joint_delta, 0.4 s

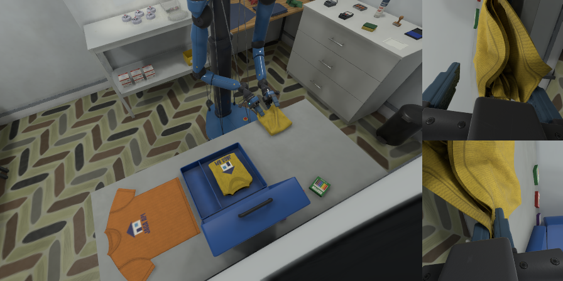R joints -41 -16 100 -53 -39 -21, 461 -30 813, 88 11 -46, 47 -4 88, 10. L joints -26 -21 91 -125 -14 40, 462 82 801, 95 -23 -21, -21 1 -98, 94. Torso joints 681. Base. Camera 1086 -680 1823, -51 21 -83, 48 87 -8

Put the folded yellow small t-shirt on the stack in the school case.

R500500500500499499495 L506486562980536031496 B500500500
